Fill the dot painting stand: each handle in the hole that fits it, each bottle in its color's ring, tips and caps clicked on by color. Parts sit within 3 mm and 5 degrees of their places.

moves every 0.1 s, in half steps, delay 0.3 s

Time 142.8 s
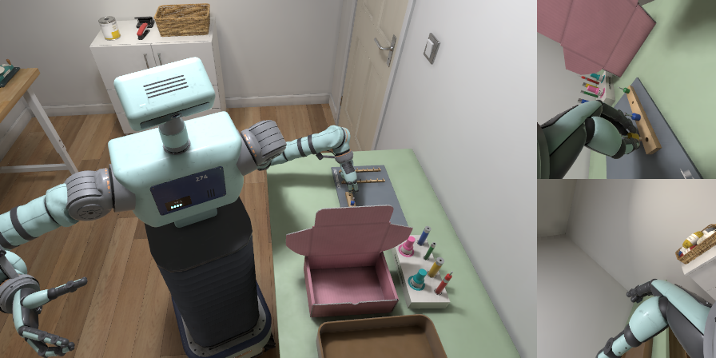C546 R419636308599490511511502401081t513490603i518589604m503590605e317673359 L570737466525597508470500595006t513470604i520451605m505450605e488720489

Li499506498m500506497
Lt501489496
L502498500t501488496
Li498506498m500506497
L502498500
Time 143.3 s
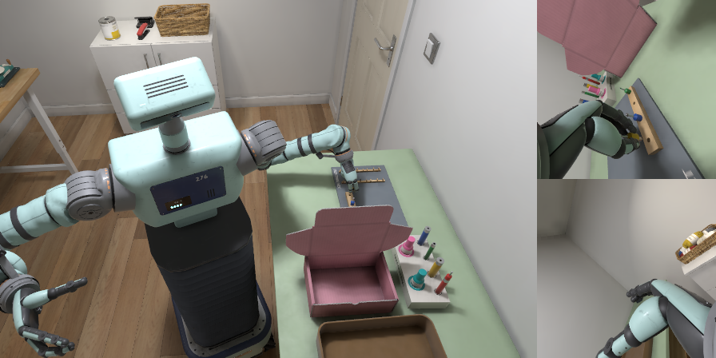C546 R419636308599490511511502401081t513490603i518589604m503590605e317673359 L570737466525597508470500595006t513470604i520451605m505450605e488720489

Lt501487496
Lm500507497
L502494502
L508474507500502500500t501486495i499507498
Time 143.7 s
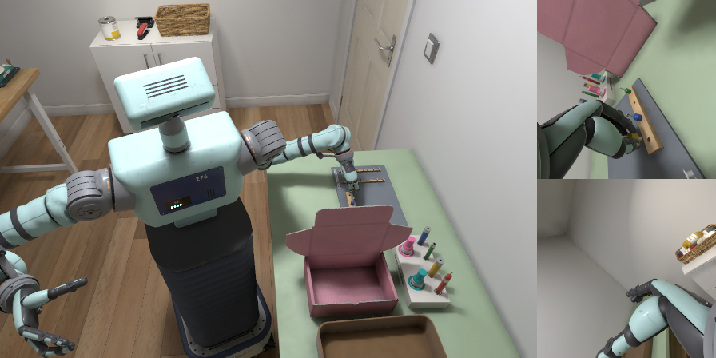C546 R420636308599490511511502401081t513490603i518589604m503590605e317673359 L570737466525597508470500595006t513470604i520451605m505451605e488720489

L511448509
L514422507500504500500e534454551
L514406503500508500500e542440555
L519406485500510500500i498507497e552434552
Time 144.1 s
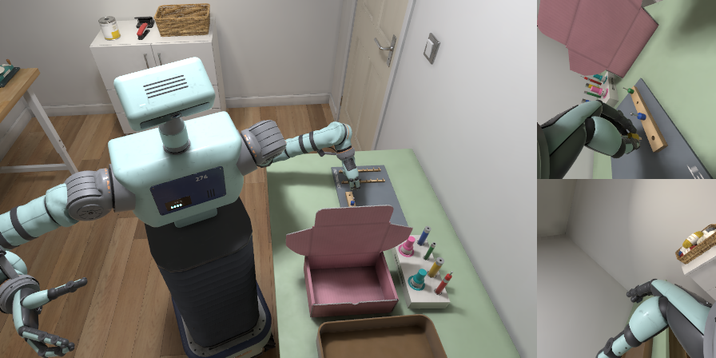C546 R419636308599490511511502401081t513490603i518589604m503590605e317673359 L571733467525597508471500596006t513470605i520451605m505451605e489718491

L525412464498512502500e565438539
L530434440498514502500e577456518
L536456420500516500500e584470498
L539472411500518500500e587482484
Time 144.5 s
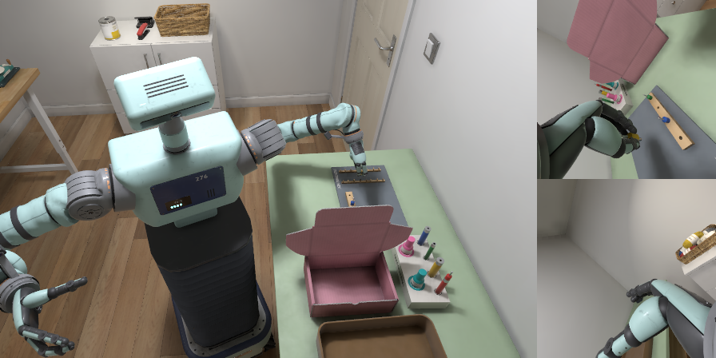C546 R419636308599490511511502401081t513490603i518589604m503590605e317673359 L575714465525597507477499597006t513469605i520452605m505450605e499706503

L539480407498518500500e586486474
L539484407498518500500e587488464
L541482409498516500500e585486456
L545482411498516500500e584484450
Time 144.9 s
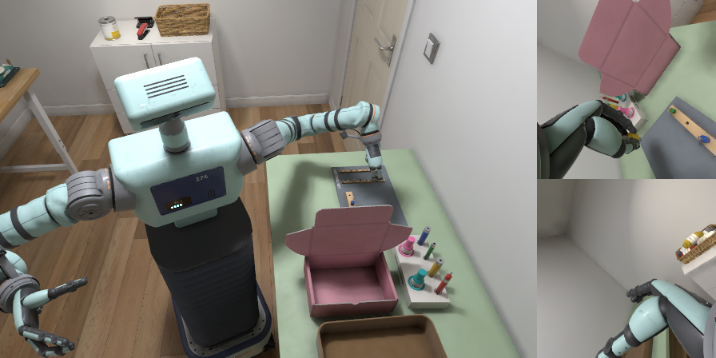C546 R420636308599490511511502401081t513490603i518589604m503590605e317673359 L584705445524597503491499600006t513469605i520452605m505450605e522696502

L546482413498518500500e580482444
L548482413498518498500e577480437
L549482411498516498500e571476433
L549482411498516498500e565476429
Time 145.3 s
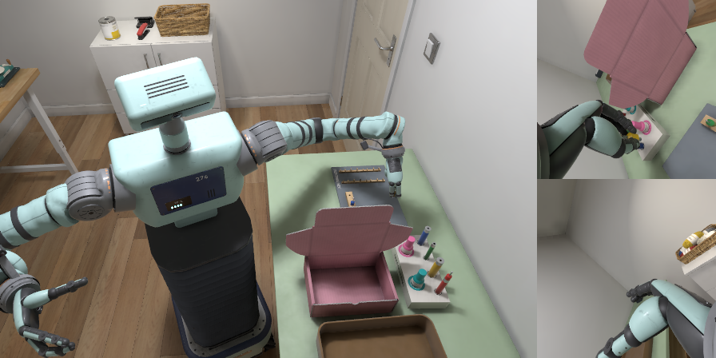C546 R420636308599490511511502401081t513490603i518589604m503590605e317673359 L594701425523597499504500600006t513469605i520452605m505450605e541692492

L548480413498518498500
L548482413498518500500
L548486413498516500500
L544502419498516498500
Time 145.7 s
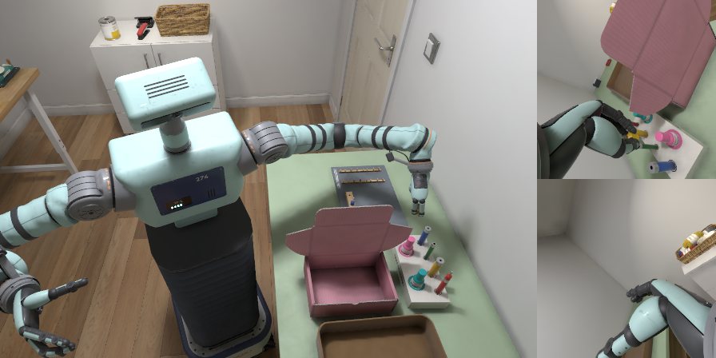C546 R420636308599490511511502401081t513490603i518589604m503590605e317673359 L604698407523597497516500599006t513469605i520452605m505450605e553687480

L539520429496518498500
L530546448496516498500
L516564467498514498500
L507564484498510498500
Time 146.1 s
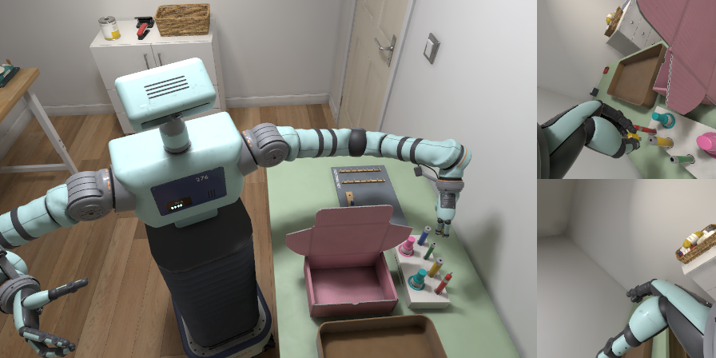C546 R420636308599490511511502401081t513490603i518589604m503590605e317673359 L615699387521598493530500595006t513469605i520452605m505450605e566679458

L500554494498506498500e491538481
L498530500
L496506502500502500500
L496498502
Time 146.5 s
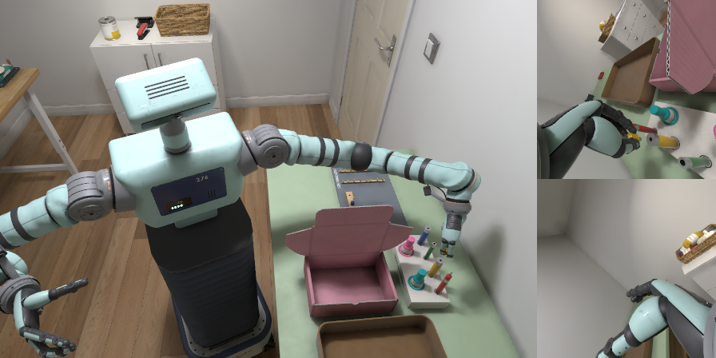C546 R420636308599490511511502401081t513490603i518589604m503590605e317673359 L618711382521597491537501593006t513469605i520452605m505450605e566684452

hold
hold
hold
hold
L498494502
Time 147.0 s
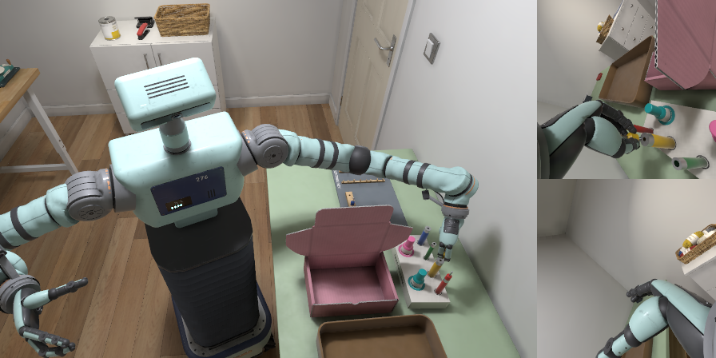C546 R420636308599490511511502401081t513490603i518589604m503590605e317673359 L618714382521597491538501592006t513469605i520452605m505450605e565687450

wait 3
L496504500
L496510500502500502500
L498510500
L498506502
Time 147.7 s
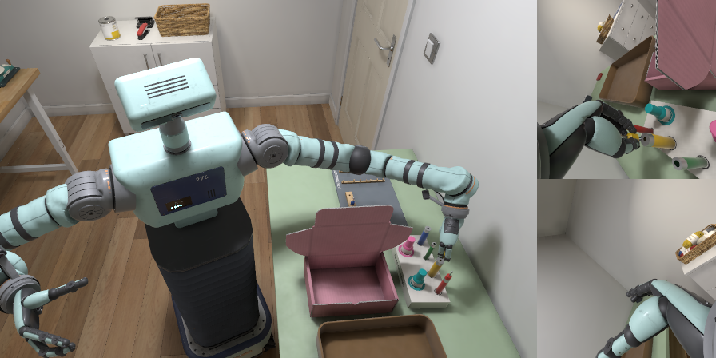C546 R420636308599490511511502401081t513490603i518589604m503590605e317673359 L618714382521597491538501592006t513469605i520452605m505450605e565687450

L498504502
L498504502
hold
hold
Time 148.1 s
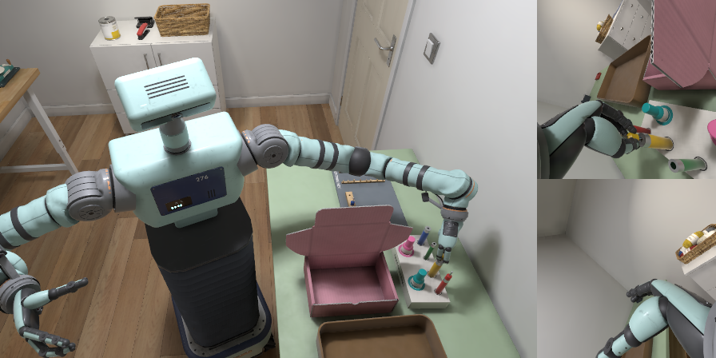C546 R420636308599490511511502401081t513490603i518589604m503590605e317673359 L618716382520598491538500592006t513469605i520452605m505450605e565688450

hold
L500506500506500500500t501481492i498509496m500510495
L500512498510500501500t502480491i498510496
L500514500508500501500t502479491
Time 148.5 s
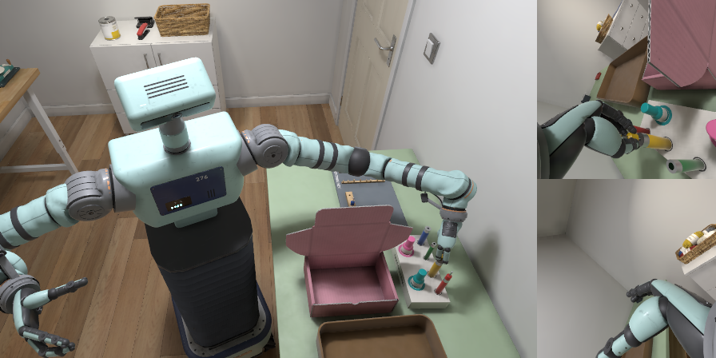C546 R420636308599490511511502401081t513490603i518589604m503590605e317673359 L617717382520598491538501592006t513469605i520452605m505450605e565689450

L500516502
L500520502
L502522502
hold
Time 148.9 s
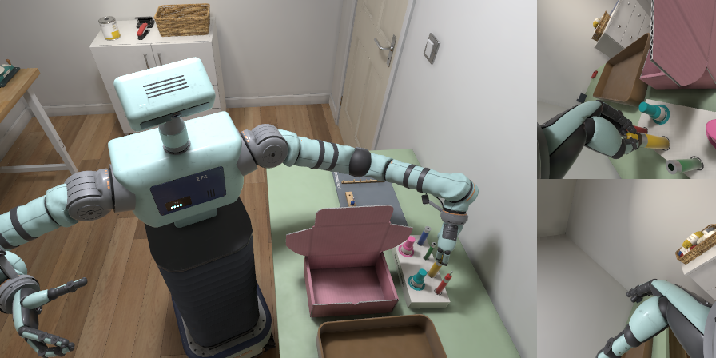C546 R419636308599490511511502401081t513490603i518589604m503590605e317673359 L617718382519598496538496592005t512469604i519452605m505451605e566688448

hold
L502508502
L502502504
L504496504
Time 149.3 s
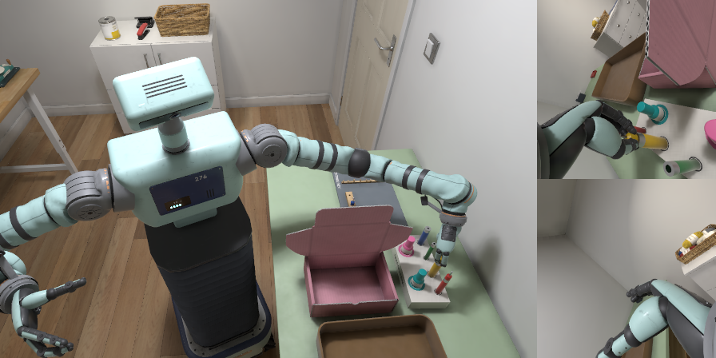C546 R419636308599490511511502401081t513490603i518589604m503590605e317673359 L617719382520598496538496592005t511469604i519453604m505451604e565689448

L502490502
hold
hold
hold
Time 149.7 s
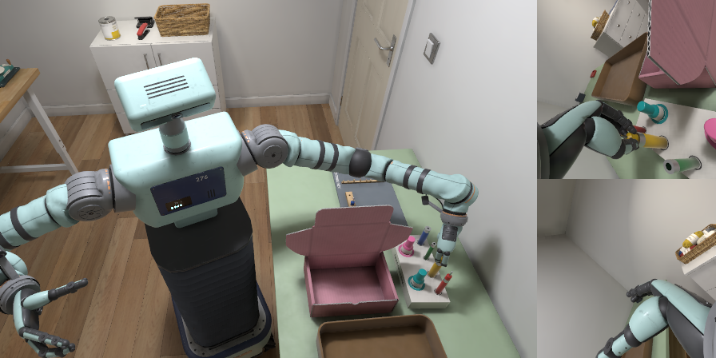C546 R420636308599490511511502401081t513490603i518589604m503590605e317673359 L618719382519598496538496592005t512469604i520452605m505450605e565688448

hold
hold
L500498502t502484494i499507498m500508497
L500500500t501494498i500502499m500503499
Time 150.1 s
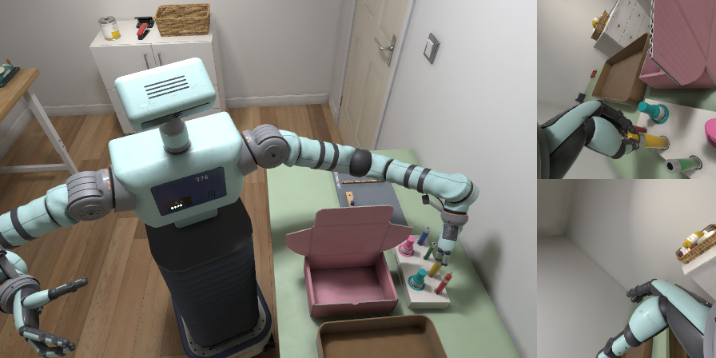C546 R420636308599490511511502401081t513490603i518589604m503590605e317673359 L618718382519598496538496592005t512469604i520452605m505450605e566688448

Lt500501500i500499500m500499500
L498492502t500501500m500499500
L498470502t500502500i499498500m500498500
L498444502t500502500i500498500m500498500
L498422502t500506500i500494500m500494500
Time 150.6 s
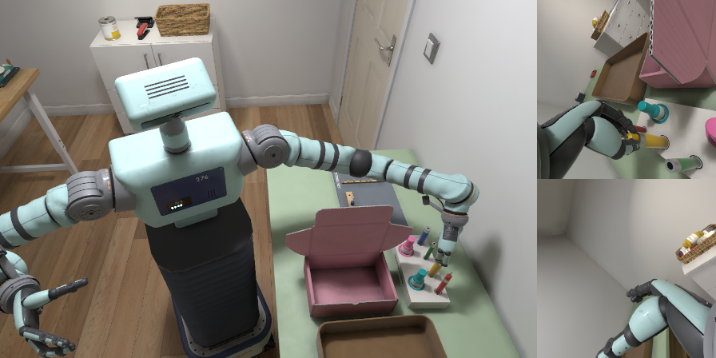C546 R420636308599490511511502401081t513490603i518589604m503590605e317673359 L618718382519598496538496592009t512471605i520451605m505449605e566688448

L498408502498498500500t500511500i500488500m500489500
L496400502498496498500t501515500i500484500m500485500
L491398507500494498500i500488500m500490500
L476412528500492500500
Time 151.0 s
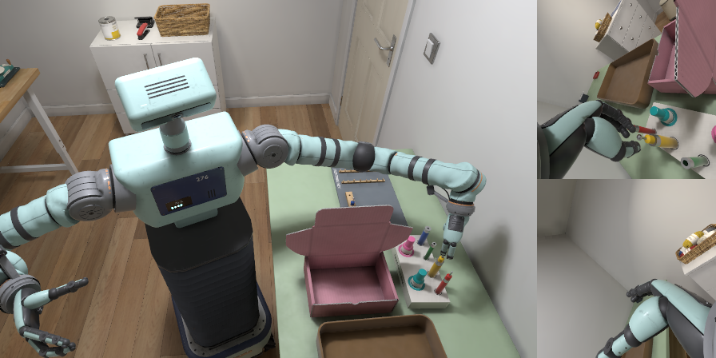C546 R420636308599490511511502401081t513490603i518589604m503590605e317673359 L618706382519598496538496592016t512475605i520447605m505445605e567682449

L456436549498492500500e490482561
L443474564498490500500e476518578
L435508573498490500500
L432526575498490500500
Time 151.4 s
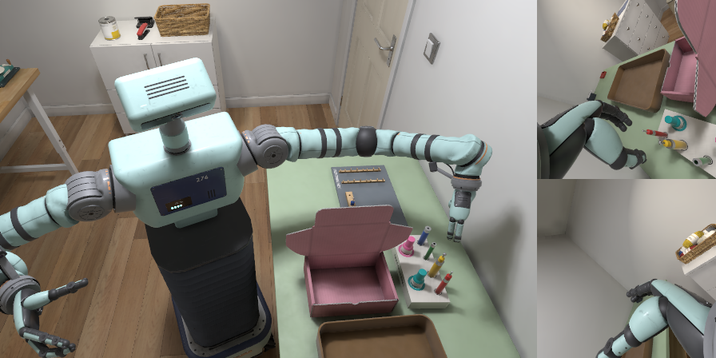C546 R420636308599490511511502401081t513490603i518589604m503590605e317673359 L614686386521598497533496594042t513488605i520433605m505433605e569671453

L434530575500490500500
L434530577500490500500
L434530577500490502500e437552570
L434530577500490502500e431550563
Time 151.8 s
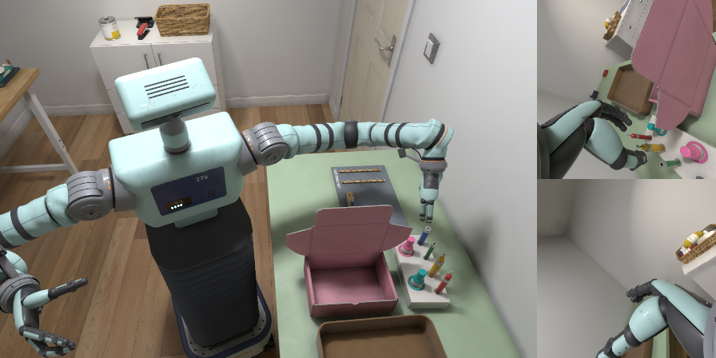C546 R420636308599490511511502401081t513490603i518589604m503590605e317673359 L599689403523597497524498597043t513488605i520433605m505433605e558681475

L438532578500490500500e423544563
L450540577500490500500e420546552
L463550573500490500500e417550538
L477562563500490500500e420556520
